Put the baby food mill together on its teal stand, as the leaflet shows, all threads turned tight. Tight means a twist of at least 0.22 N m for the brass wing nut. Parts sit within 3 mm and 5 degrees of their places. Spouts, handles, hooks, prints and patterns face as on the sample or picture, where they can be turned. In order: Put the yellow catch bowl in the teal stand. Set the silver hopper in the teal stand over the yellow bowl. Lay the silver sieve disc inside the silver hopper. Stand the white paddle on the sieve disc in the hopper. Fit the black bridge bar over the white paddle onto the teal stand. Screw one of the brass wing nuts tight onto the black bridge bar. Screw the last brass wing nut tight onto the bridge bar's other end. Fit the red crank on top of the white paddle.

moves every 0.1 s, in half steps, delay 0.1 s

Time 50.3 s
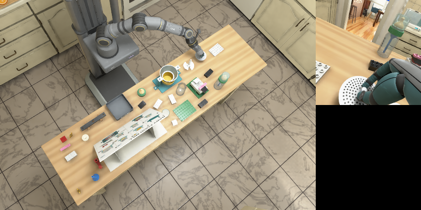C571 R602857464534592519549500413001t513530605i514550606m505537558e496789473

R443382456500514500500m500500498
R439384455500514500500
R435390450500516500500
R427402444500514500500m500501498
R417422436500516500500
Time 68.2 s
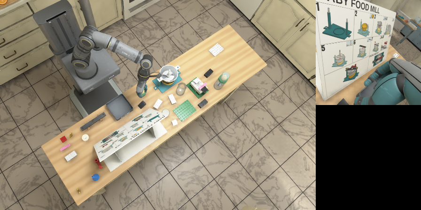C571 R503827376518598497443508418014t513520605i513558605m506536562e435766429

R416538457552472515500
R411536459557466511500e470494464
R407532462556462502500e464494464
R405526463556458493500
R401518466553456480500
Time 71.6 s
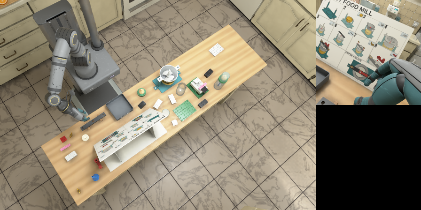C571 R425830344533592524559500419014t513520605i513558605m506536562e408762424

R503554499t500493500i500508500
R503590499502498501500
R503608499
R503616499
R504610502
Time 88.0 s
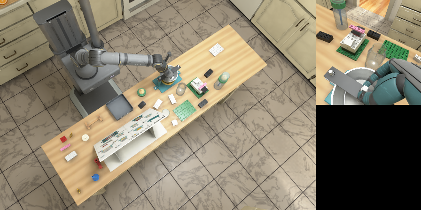C571 R545838420511582555558540429001t513530604i513552605m506537560e445778406

hold
Rm500500497
hold
Rt501508498
Rt500504499i500497499
Rt500499500i500501500m500500501
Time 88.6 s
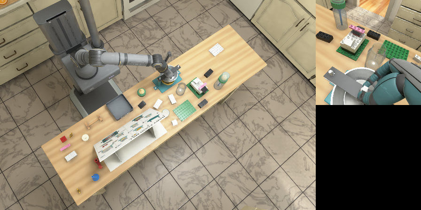C571 R545838420511582555558540429001t513530604i513551605m506537556e445778406

hold
Rt500499500i500502500
Rt500498500i500502500
Rt500497500i500504500
Rt500491500i500506500m500500502
Rm500501503
Rm500500504
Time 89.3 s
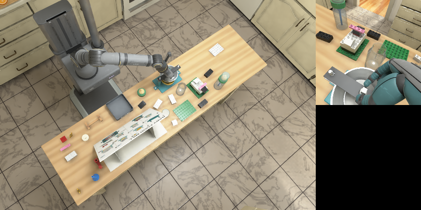C571 R545838420511582555558540429012t513523604i513558605m506537558e445778406

Ri500501501m499499504
Ri500501501
hold
hold
R498472495
R492448488i500499499
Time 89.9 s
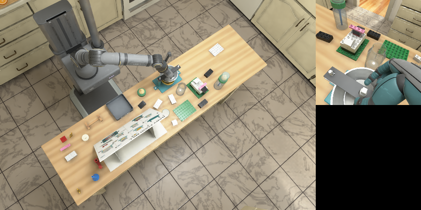C571 R545838420511582555558540429016t513519604i513560606m505536562e445778406

R465448471496494500500i500499500
R433472454494490499500
R404498436489484499500e416462490
R388512429488482501500e405460496
R381518423486482502500e403464504
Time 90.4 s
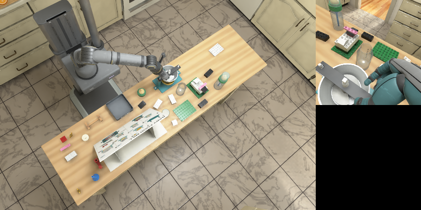C571 R534832412508585553562537431016t513519604i513560606m505536562e436773406

R378520424486482502500
R378522424487482500500
R378522424487480500500
R379522423487480500500e419484522
R377522422487482500500e416494510
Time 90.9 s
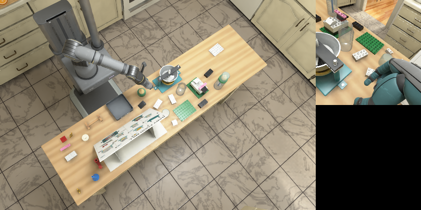C571 R509837396502590544571530437016t513519604i513560606m505536562e417766410

R376522419487482500500
R376520421485482500500
R377520422482482501500
R377520422480482500500
R378520424478482501500
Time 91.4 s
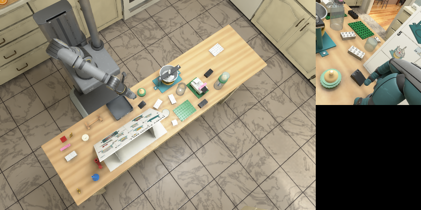C571 R483841380497594534579523444016t513519604i513560606m505536562e398766410

R378520424476482500500
R378522426474482499500
R378522426470482497500
R378522426468482498500
R379522427466482498500
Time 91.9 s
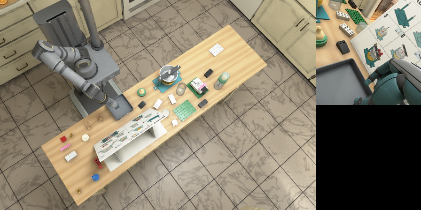C571 R458846364495599515587512452016t513519604i513560606m505536562e378774411

R379522427466482498500
R379522427467484496500
R378522426471484496500
R378522426476486495500
R378524424484486497500
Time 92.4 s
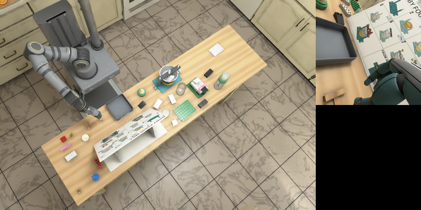C571 R432851348498600491592498462016t513519604i513560606m505536562e360787418

R379524423493486497500
R379524423503484499500
R380524421511484501500
R389528425519486502500e501558435
R401532433522488504500
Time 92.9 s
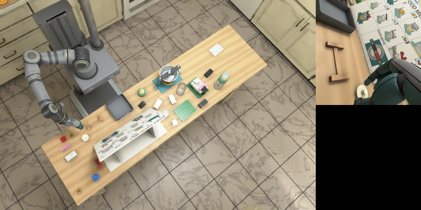C571 R407856332502599490596495472016t513519604i513560606m505536562e351804415

R431540453518490504500
R462542472512494503500
R485530489
R497516497
hold
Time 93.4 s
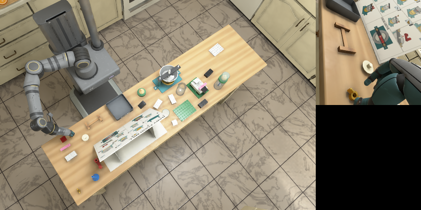C571 R395863324501600500597499477016t513519604i513560606m505536562e353812404

R503500499
hold
hold
R503514499
R503530497501500503500t500502501i499497500
R503540497t500504501i500494500
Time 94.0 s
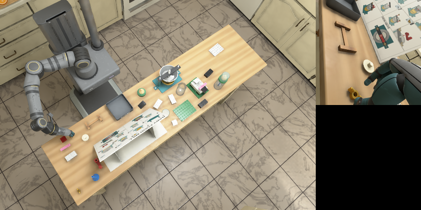C571 R395864324501600500597499477016t513519604i513560606m505536562e353812404

R503538497t500504500i500494500
R503526499t500506500i500494500
Rt500505500i500494500
Rt500504500i500494500
Rt500503500i501493500
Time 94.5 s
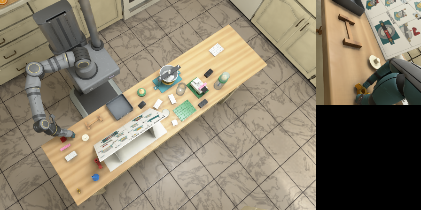C571 R396870324500600500597500477006t513525605i513552606m505536562e354814403

Rt500504499i501495498
Rt500508498i501492497m500500498
R498502499m501500497
R498498499t501510497i502490497
Rm500500497
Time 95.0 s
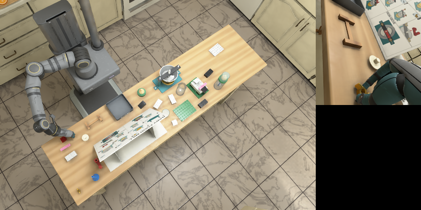C571 R396870324500600500597500477005t513526605i513550606m505536560e354814403

Rt501509498m500500497
Rt501506499i501493498
Ri500494498m500500498
hold
hold
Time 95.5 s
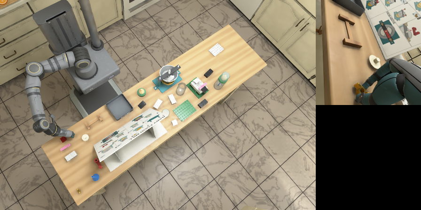C571 R395870324500600500597501477004t513526605i513550606m505537556e354814403

Rm500500501
hold
R504500502
hold
hold
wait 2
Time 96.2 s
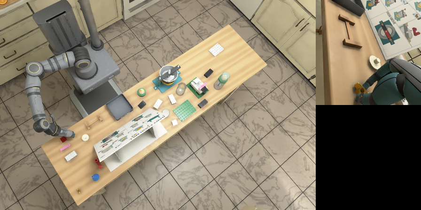C571 R396870324500600500597501477004t513526605i513550606m505537557e353814403

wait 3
R510478502500502500500
R523456508500504500500
R553446518500510500500e501464518
R584450532500514500500e503456521
R611458540500520500500e508448521
R622460545500522500500e517438516
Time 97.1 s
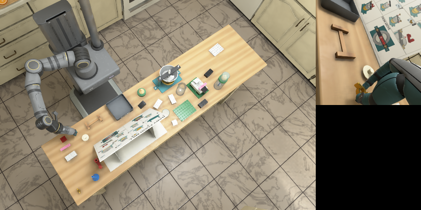C571 R403863327500600500596501472004t513526605i513550606m505537557e354809405

R630462547500522500500
R633466546500522500500t500507498i501493498
R634470544500522500500t500508498m500500499
R634472544501524498500i501492498
R634474544501524498500t501509497i502491497m500501498
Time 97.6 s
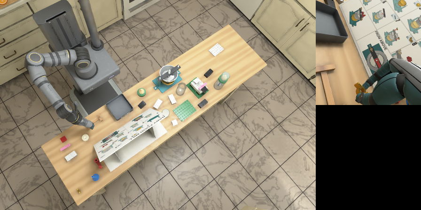C571 R429855336498600500590501457004t513527605i513550606m505537557e360793407

R636476545501524498500
R635476546500522500500
R632476552498522499500m500500499
R629476559498524499500
R624476566501524498500e621434542
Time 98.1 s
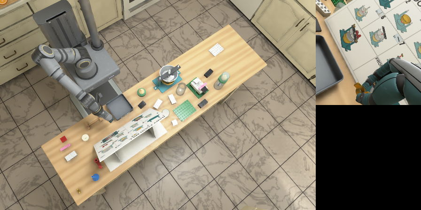C571 R457850346498600500582501443004t513527605i514550606m506538555e380774407

R621474571501524498500e618446554
R616472578501524498500e613458565
R614470583500524500500e607468573
R609470588500524500500e596478575
R605472592500524500500
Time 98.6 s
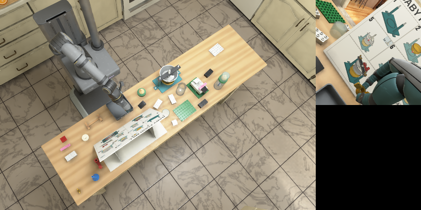C571 R482844361499600500571501429004t513527605i514550606m506537555e405763419

R602472595501524498500
R598470598501522498500
R597468600501522498500
R595468601500522500500e569516569
R595468601500522500500e572522573
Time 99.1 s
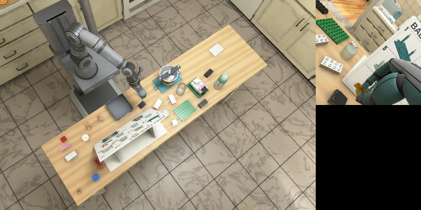C571 R504838381499600500558501418004t513527605i514550606m506537555e422762433

R595470601500522500500e574530569
R596470599501522498500e575538567
R589476594501522498500e572544559
R577482582501520498500e566544548
R550504554e547534532
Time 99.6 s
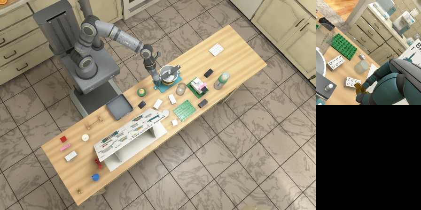C571 R524832402499600500543501410004t513527604i514550606m506537555e437768448

R525524527t502509498i500492498e529522518
R506526505
R498516499t502506498i500494498
Rt501505499i501494498m500500501
Rm500500502
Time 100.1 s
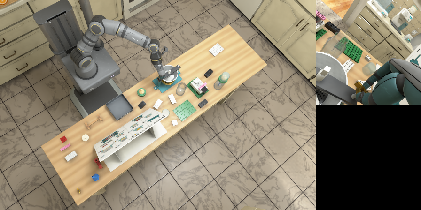C571 R530835410499600500538501408004t514527605i513550606m506537555e443773452

hold
hold
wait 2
R497500497
hold
hold
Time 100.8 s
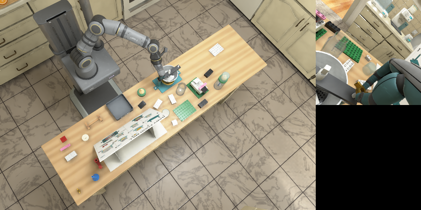C571 R530835410500600500539501408005t514527605i513550606m506537556e443773452

R499498497t499506498
hold
hold
R499502497
R497506497
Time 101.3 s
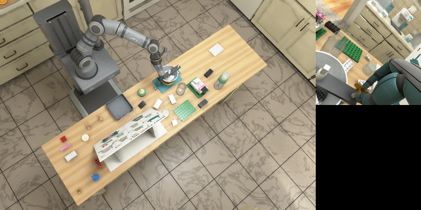C571 R530835409500600500539501408005t513527605i513550606m506537556e443773452

R495510497
R495510497
R496510498
R496508498
R498508499
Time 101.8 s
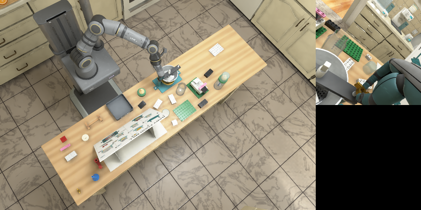C571 R530837409500600500539501408005t513527605i513550606m506537556e443773452

R499508497
R499510497
R499510497
R499510497
hold
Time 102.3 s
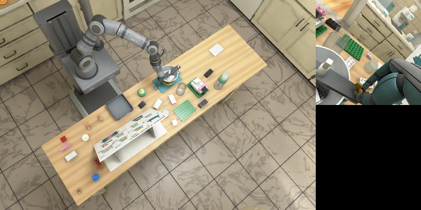C571 R529839409500600500539501408005t513527605i513550606m506537556e443773453

R499504497
hold
hold
R495500502t500503499i500497499
R491500505499500497500t500501500i500499500
R489498506t500499500i500501500
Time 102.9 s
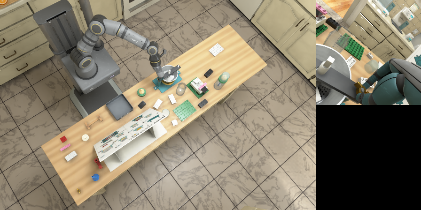C571 R529840409500600500538501408005t513527604i513551606m506537556e444773453

R490496507t500497500i500501500
R489496504500494500500t500496500i500501499
R485496504500488500500t500496500i500501499
R478494505500482500500t500492500i500506499m500500502
R474494508500482500500t500490500i500510499
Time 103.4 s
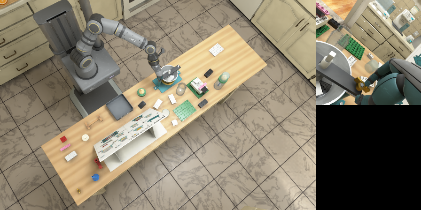C571 R527839410501600500542500409011t513523604i512556606m506537557e441772453

R474496512500480500500t500493500i501510499
R476498518500480500500i500505500m500499504
R483500527500480500500i500500501
R491500533500480500500i500496500
R505502533501482503500
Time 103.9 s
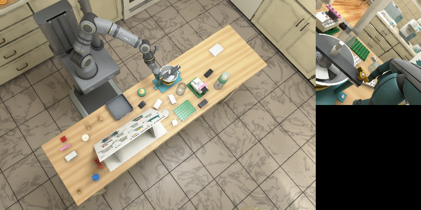C571 R523839414501600500555499416025t513515604i512569606m506536561e433767451

R518500528502480501500i501492499
R531500514500480500500
R535500501500480500500i501494500
R534500483500480500500
R528500469500480500500i501500501
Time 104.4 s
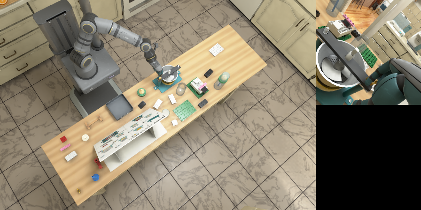C571 R527839418500600500566500425020t513515604i513559605m506536562e434768450

R513500458500480500500i501503501
R499500453500480500500i500505501
R482502459500480500500i500507500
R468500463500482500500i499508500e473484477
R457500478500482500500e460482477
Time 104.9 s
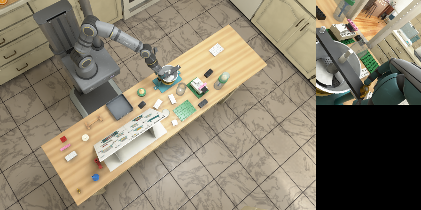C571 R528839411500600499576499435021t513515604i514561605m506536562e435767446

R454500494502482501500i498504500e454480475
R459500512502482501500
R469502523502480501500i499498500
R484500530500480500500i499495500
R498500532500480500500i500493500
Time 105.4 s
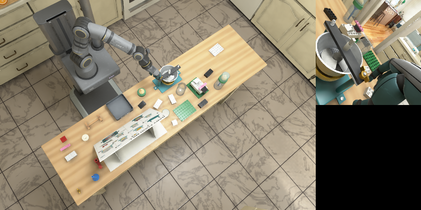C571 R521839412500600500584500446026t513515604i512570605m506536562e427763440

R515500529500482500500i501492500
R529500522500480500500i502492500
R538502504500480500500
R539502487500480500500
R531502470502480501500i501501500e535512501
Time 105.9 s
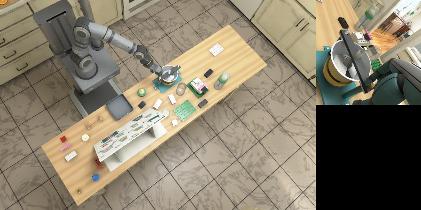C571 R525839416500600500591500458021t513515604i512559605m506536562e428764441

R520500461500480500500i501503500e527508495
R505500456500480500500i500505501e512504488
R488500455500480500500i500507501e499498482
R471500462500480500500i499507501e485494480
R460500473500482500500e473490481
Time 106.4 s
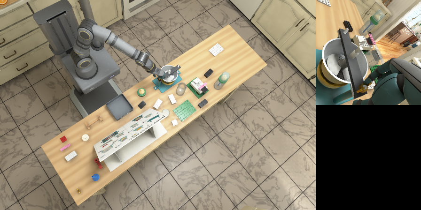C571 R527839409500600500596500472022t513515604i514563606m506536562e432765439

R457500489500482500500i498502500e466488482
R460500506500482500500i498499500e463488485
R469500519502480501500i499496499e470492488
R480500528502480501500i500493499e480494495
R499500530502480501500i501492499
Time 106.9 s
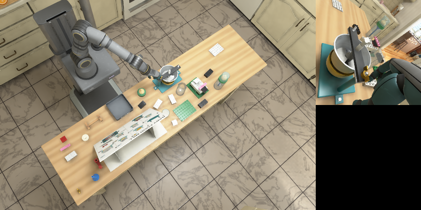C571 R520840409500600500599499486026t513515604i511570605m506536562e426763436

R514500531500480500500i502492500
R529500522500480500500i502494500e536512523
R537500510500480500500e547516528
R540502494500480500500e556522526
R537502477500480500500i501503501e558522518
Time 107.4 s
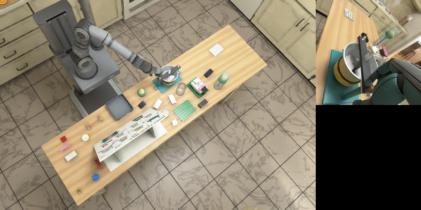C571 R524839413500600500600500500020t513515604i513558604m506536562e429764438

R526502463500480500500i500505501e551522508
R511500457500480500500i500507501
R492500455500482500500i499507501
R478498457500482500500
R464500468500482500500i498503500e495498491
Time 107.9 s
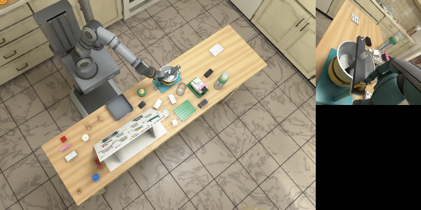C571 R527840407500600500599500514023t513515604i514565606m506536562e438768440

R459500483500482500500e487494494
R460500501500482500500i499497499
R467498515502480501500i499495499
R479500526502480501500i500493499
R494500532502480501500i501492500
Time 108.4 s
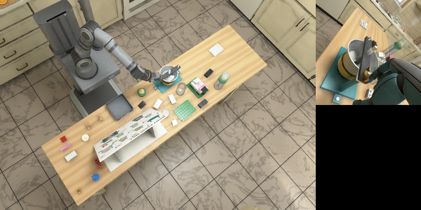C571 R521840406501600500596499527025t513515604i511569605m506536562e436766438

R514500533500480500500i502493500
R529500529500480500500
R538502513499480502500i501499500
R542502499499480502500e559532510
R539502483500480500500i500505501e563536502
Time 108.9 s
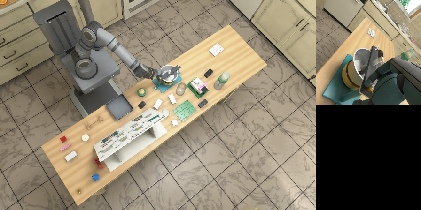C571 R524840411500600500591500541019t513515604i513557604m506536562e439768439

R529502469500480500500i500507501
R516502457500480500500i499509501
R500502452500480500500i499507501e538526484
R482500457500482500500i499504500e526518486
R469500466500482500500i499501500
